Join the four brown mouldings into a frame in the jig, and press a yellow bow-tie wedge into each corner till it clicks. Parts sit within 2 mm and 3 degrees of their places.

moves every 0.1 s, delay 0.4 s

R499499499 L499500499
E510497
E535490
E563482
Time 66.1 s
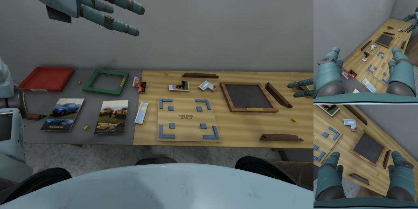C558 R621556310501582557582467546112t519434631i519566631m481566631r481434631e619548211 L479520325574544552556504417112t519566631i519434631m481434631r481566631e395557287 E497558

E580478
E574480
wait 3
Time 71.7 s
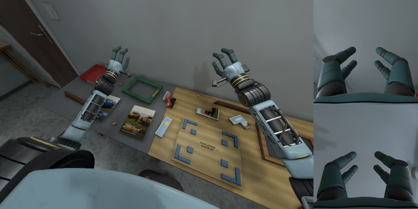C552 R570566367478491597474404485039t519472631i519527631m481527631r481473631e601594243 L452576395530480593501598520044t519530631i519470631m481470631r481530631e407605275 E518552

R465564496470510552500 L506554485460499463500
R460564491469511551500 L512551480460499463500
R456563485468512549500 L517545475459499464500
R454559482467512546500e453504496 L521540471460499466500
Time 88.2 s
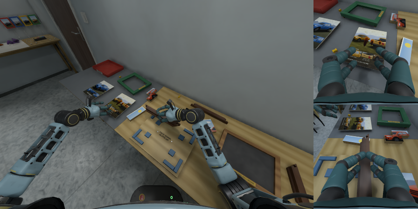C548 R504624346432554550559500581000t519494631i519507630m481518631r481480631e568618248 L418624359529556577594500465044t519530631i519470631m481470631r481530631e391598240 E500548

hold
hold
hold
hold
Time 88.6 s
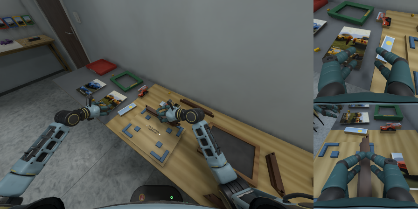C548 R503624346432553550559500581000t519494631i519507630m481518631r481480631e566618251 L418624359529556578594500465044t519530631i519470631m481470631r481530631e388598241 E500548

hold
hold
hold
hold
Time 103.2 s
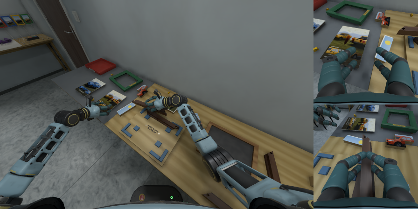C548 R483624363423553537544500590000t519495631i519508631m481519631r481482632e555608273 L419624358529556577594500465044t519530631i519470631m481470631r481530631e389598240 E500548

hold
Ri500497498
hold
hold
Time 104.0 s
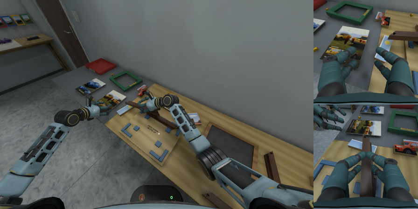C548 R474624362423553535542500591000t519495631i519508631m481519631r481482632e551607274 L419624358529556577594500465044t519530631i519470631m481470631r481530631e389598240 E500548

B499500500
B493503496
B482507490
B469513483
B458517477
B449521471
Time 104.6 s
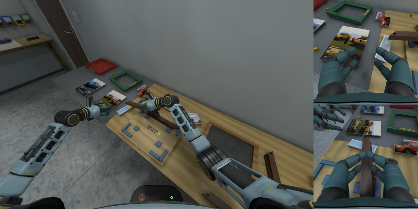C548 R475624362423553535542500591000t519495631i519508630m481519631r481482632e551607274 L419625358529556577594500465044t519530631i519470631m481470631r481530631e389598240 E500548

B443524468
B440525466
B440525466
B444523468
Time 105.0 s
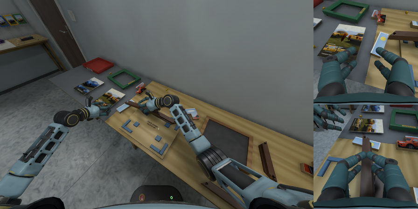C548 R474624361423553535542500591000t519495631i519508630m481519631r481482632e550607269 L418624357529556577593500465044t519530631i519470631m481470631r481530631e388598237 E500548

B450521472
B459517478
B471512484
B484506491
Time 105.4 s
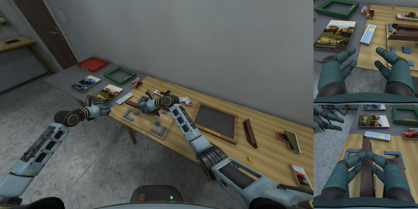C548 R474624362423553536542500591000t519495631i519508630m481519631r481482632e550607271 L418624358529556577594500465044t519530631i519470631m481470631r481530631e388598239 E500548

hold
hold
hold
hold
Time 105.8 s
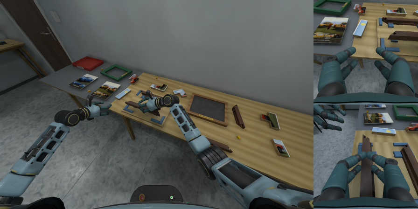C547 R475624363423553536542500591000t519495631i519508630m481519631r481482632e551607276 L419624359529556578594500465044t519530631i519470631m481470631r481530631e390598242 E500548

hold
hold
hold
hold
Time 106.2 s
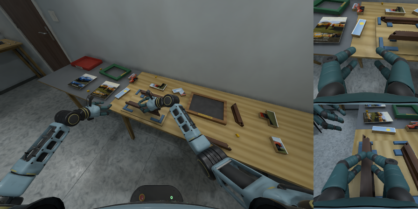C548 R475625362423553535542501591000t519495631i519508630m481519631r481482632e551607273 L418625358529556577594500465044t519530631i519470631m481470631r481530631e389598239 E500548

hold
hold
hold
R500505498
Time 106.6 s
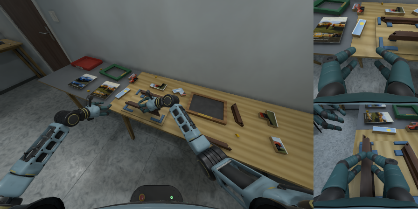C548 R475624362423553535542500591000t519495631i519508630m481519631r481482632e551607274 L419624358529556577593500465044t519530631i519470631m481470631r481530631e389598240 E500548

R499511499
R499512499
R499509499501499501500
hold
hold
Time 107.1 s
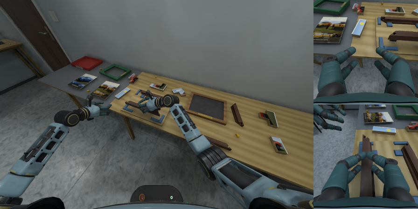C548 R475625362423553536542500591000t519495631i519508630m481519631r481482632e551607274 L419624358529556577593500465044t519530631i519470631m481470631r481530631e389598240 E500548

R501500499
hold
hold
hold
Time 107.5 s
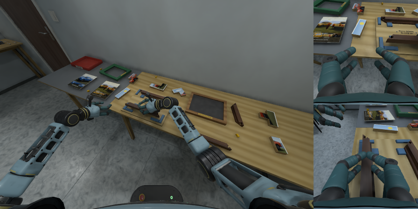C548 R474628362422552535541500591000t519495631i519508630m481519631r481482632e550607273 L419624358529556577594500465044t519530631i519470631m481470631r481530631e389598240 E500548

R501501499500500499500
R501504499
R501507500
R501508500
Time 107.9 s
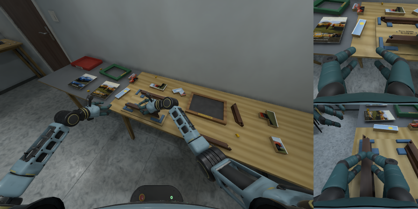C548 R474629362422552535541500591000t519495631i519508630m481519631r481482632e550607273 L419624358529556577594500465044t519530631i519470631m481470631r481530631e389598240 E500548

R501508499
R501507499
R501506498
R501506499
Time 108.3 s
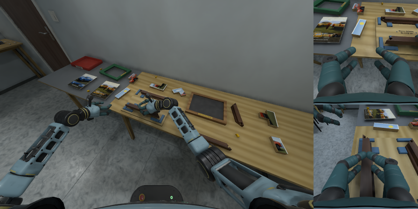C548 R474631362423553535541500591000t519495631i519508630m481519631r481482632e550607273 L419624358529556577594500465044t519530631i519470631m481470631r481530631e389598240 E500548

R502506499
R502505499
R502503499
R502502498
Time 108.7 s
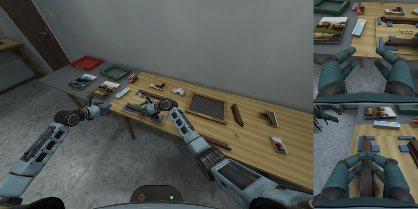C548 R474633362423553535541500591000t519495631i519508630m481519631r481482632e550607273 L419624358529556577594500465044t519530631i519470631m481470631r481530631e389598240 E500548

R501501499
R500501499
R499501500499500500500
hold
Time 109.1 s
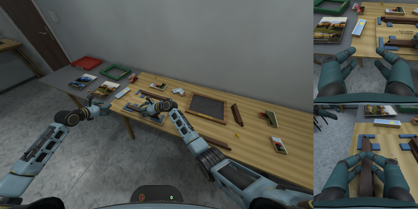C548 R474635362423553535541500591000t519495631i519508630m481519631r481482632e550607273 L419624358529556577594500465044t519530631i519470631m481470631r481530631e389598240 E500548

hold
hold
Rt500501499m500493498
Rt500496500i500502500m500496499r500504499
Rt500486500i500511500m500501499r500498499
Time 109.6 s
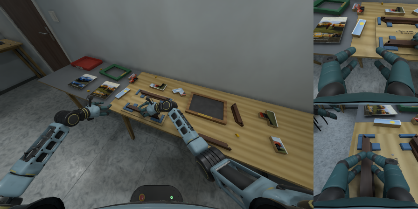C548 R474635362423553535541500591000t519495631i519508630m481519631r481482632e549607274 L418624358529556577594500465044t519530631i519470631m481470631r481530631e389598240 E500548

Rt500481501i500517501m500504500r500494500
Rm500505500
Rt500491500r500495500
Rm500504500
Rm500503500
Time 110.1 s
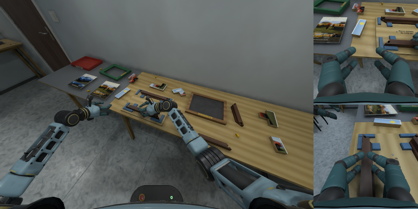C548 R474636362423553535541500591009t519488631i519512631m481520631r481481631e549607274 L418624358529556577594500465044t519530631i519470631m481470631r481530631e389598240 E500548

Rm500501500
Rt500501500i500499500m500499500
hold
hold
R501486499t500497500i500503500m500503500r500497500
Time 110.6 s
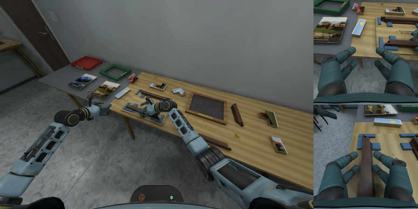C548 R474636362423553535541500591033t519476631i519524631m481525631r481476631e549607273 L419624358529556577594500465044t519530631i519470631m481470631r481530631e389598240 E500548

R504473497
R518464491
R535466482500500499500
R553477473t500499500
R564488468499500498500
R570497464
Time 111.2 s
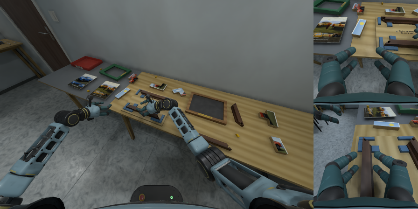C548 R474631362423553535541500591037t519473631i519526631m481527631r481473631e550607273 L419625358529556577593500465044t519530631i519470631m481470631r481530631e389598240 E500548

R572500464499500498500
R573501464
R573501464499499498500
R573501463499499498500
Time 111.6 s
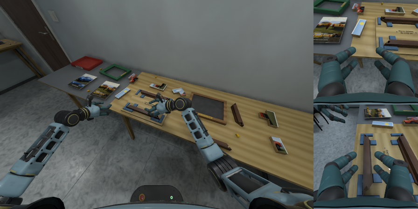C548 R492623353424554535542500591039t519472631i519527631m481527631r481473631e561612267 L419624358530556577593500464044t519530631i519470631m481470631r481530631e389598240 E500548

R572500464499499498500
R572500464498500498500
R572500464498500498500
R573501464e528487459
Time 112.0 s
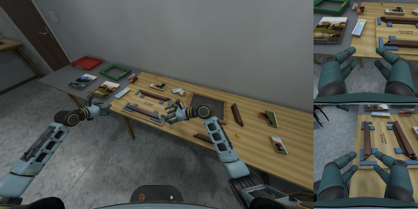C548 R516623341425556535542500591039t519472631i519527631m481527631r481473631e577615253 L418624358530556577593500464044t519530631i519470631m481470631r481530631e389598240 E500548

R573501464499499498500e523486460
R572500464499499498500e518486463
R571500465499500497500
R568500467
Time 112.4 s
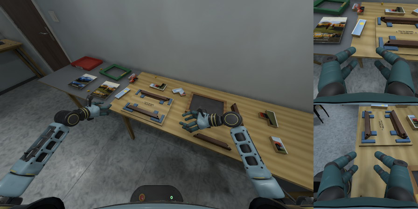C548 R541623329427558535543500590039t519472631i519527631m481527631r481473631e590612238 L418624358529556577593500464044t519530631i519470631m481470631r481530631e389598240 E500548

R562500470499500498500
R550501475
R536500482
R522500489
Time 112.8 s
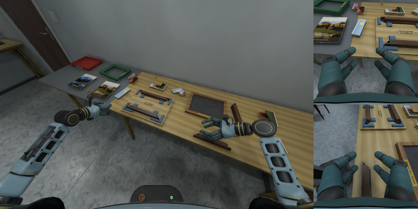C548 R568624315428561534543500590039t519472631i519527631m481527631r481473631e598606222 L418624359529556577593500464044t519530631i519470631m481470631r481530631e389598241 E500548

R513500494499500499500
R506500496
hold
hold
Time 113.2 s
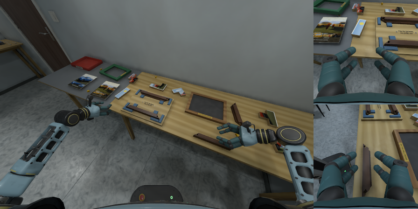C548 R582624308429561534543500590039t519472631i519527631m481527631r481473631e599603218 L418624359529556577593500465044t519530631i519470631m481470631r481530631e389598241 E500548

R501500499
hold
hold
hold
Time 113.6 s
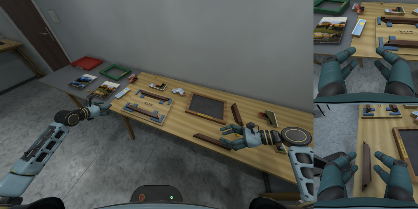C548 R584624307429562533543500590039t519472631i519527631m481527631r481473631e600602217 L418624359529556577594500465044t519530631i519470631m481470631r481530631e389598241 E500548

hold
hold
R499499499
hold
R499500499
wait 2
R494506502
R488513505
R482520507
R480524508
R482524506501500500500
R487522504
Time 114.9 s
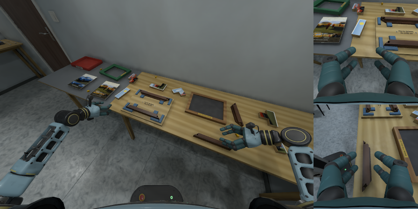C548 R583624308429562533543500590039t519472631i519527631m481527631r481473631e600603217 L418624359529556577594500465044t519530631i519470631m481470631r481530631e389598241 E500548

R493518502
R496516501
R498511500
hold
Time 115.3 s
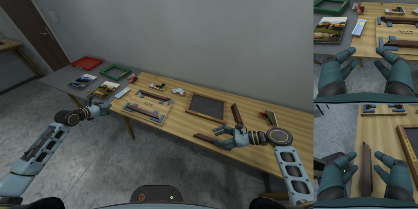C548 R577632311429562533543500591039t519472631i519527631m481527631r481473631e597605219 L418624359529556577594500465044t519530631i519470631m481470631r481530631e389598241 E500548

hold
Rt500505500i500494500m500495500r500506500
hold
Rt500505500m500495500
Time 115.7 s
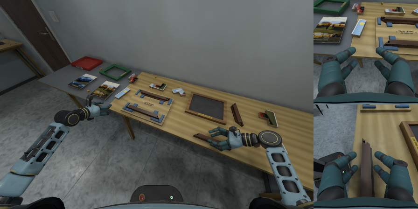C548 R575638311429562534542500591039t519472631i519527631m481527631r481473631e595606219 L418624359529556577594500465044t519530631i519470631m481470631r481530631e389598241 E500548

Rt500505500i500494500m500495500r500506500
Rt500505500i500494500m500495500r500506500
Rt500505500i500494500m500495500r500506500
Rt500505500i500494500m500495500r500506500
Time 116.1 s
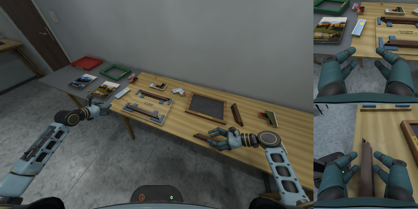C548 R575639311429562534543500591033t519475631i519524631m481525631r481476631e595606219 L418624359529556577594500465044t519530631i519470631m481470631r481530631e389598241 E500548

Rt500505500i500494500m500500499r500501500
Rt500505500i500494499m500500499r500500499
Rt500505500i500494500
Rt500505500i500494500m500499500
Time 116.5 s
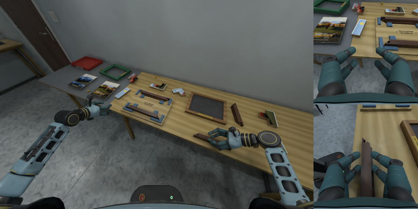C548 R575639311429562534543500591021t519481631i519518631m481520631r481481632e595606219 L418624359529556577594500465044t519530631i519470631m481470631r481530631e389598241 E500548

Rt500505500i500495500m500499500
Rt500505500i500495500m500499500
Rt500505500i500496500m500500499
Rt500501500i500499500m500499500r500501500
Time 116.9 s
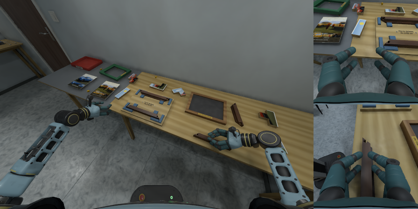C548 R575639311429562534543500591007t519488631i519510631m481521631r481481631e595606219 L418624359529556577594500465044t519530631i519470631m481470631r481530631e389598241 E500548

Rt500503498i500494497m500493498r500507498
Rt500502498i500495497m500494499r500506498
Rt500505497i500491495m500490497r500510497
Rt500502499i500496498m500495499r500505499
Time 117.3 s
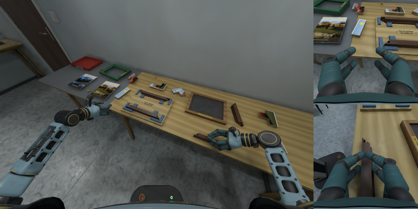C548 R575639311429562534543500591000t519493631i519506631m481520631r481482631e595606219 L418624359529556577594500465044t519530631i519470631m481470631r481530631e389598241 E500548

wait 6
Rt500502499i500497498
hold
Rt500501499
hold
Ri500497499
hold
hold
Rt500502500
Ri500496499
hold
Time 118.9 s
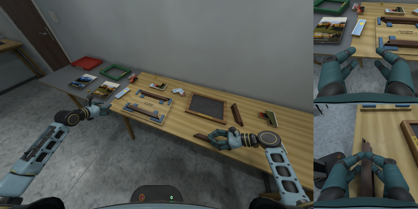C548 R575638311429562534543500591000t519492631i519505631m481520631r481482631e595606219 L418624359529556577594500465044t519530631i519470631m481470631r481530631e389598241 E500548

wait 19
R500487499 L498499489500505500500t500495500i500505500m500505500r500495500
R499474500500501500500 L496499478499509500500
R494460505500504500500 L493499466499514501500t500495500i500505500m500505500r500495500
R487456512500509500500 L493499461499517501500t500499500i500502500m500502500r500498500
R473467525500518500500 L494498463499517501500t500489497i500517495m500517495r500483495
R461483538500526500500 L495498471499514500500t500499500i500502500m500502500r500498500
R452496547500532500500e473520514 L497498482t500488497i500518494m500518494r500482494
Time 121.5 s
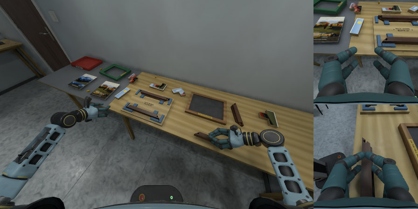C548 R575634311429562534543500590000t519492631i519505631m481520631r481482631e596606218 L417624354534557575591500459036t519526631i519474631m481474631r481526631e387596238 E500548

R449499550501535501500e464524520 L499499491500504500500t500503502i500495502m500495502r500505502
R448499551502536501500e454527527
R448499551502536501500e443527533 Lt500506502
R448499551502536500500
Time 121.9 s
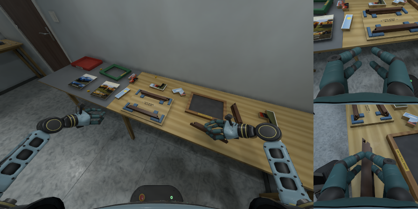C548 R564624324441563551565500576000t519492631i519505631m481520631r481482631e593609222 L416624342547558567582500443021t519520630i519483630m481483630r481518630e382589229 E500548

R448499551501535500500
R451498548501533500500 Lr500501500
R455498543501529500500
R463498533501523499500
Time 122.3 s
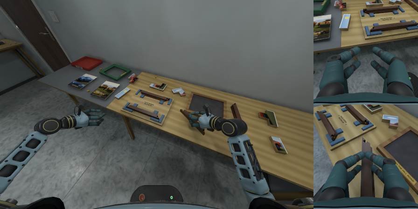C548 R549624340463563569588500547000t519492631i519505631m481520631r481482631e582615230 L416624341547558566581500442027t519522631i519479631m481479631r481521631e382589229 E500548

R472499524501517499500
R484499514501511500500
hold
L501499499
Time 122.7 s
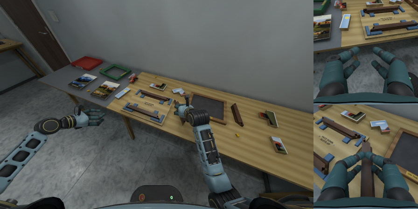C548 R533624358493562578600500508000t519492631i519505631m481520631r481482631e552619246 L416624341547558566581500442028t519523631i519478631m481478631r481522631e382589228 E500548

R500500499
hold
hold
Re508500503
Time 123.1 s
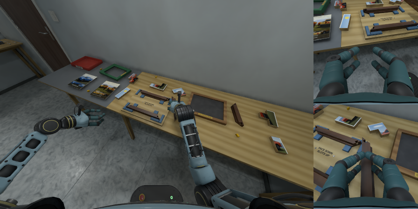C548 R529624362501562579600500499000t519492631i519505631m481520631r481482631e546617249 L416624341548558566581500442028t519523631i519478631m481478631r481522631e382589228 E500548

Re514501505
hold
hold
hold
hold
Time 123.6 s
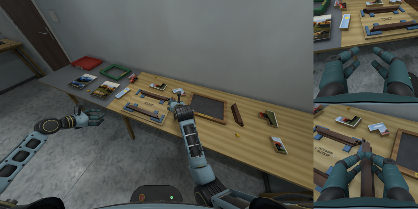C548 R528624362501562579600500499000t519492631i519505631m481520631r481482631e548618250 L416624341548558566581500442028t519523631i519478631m481478631r481522631e382589228 E500548

B501503499
B502509496
B504517492
B505524489
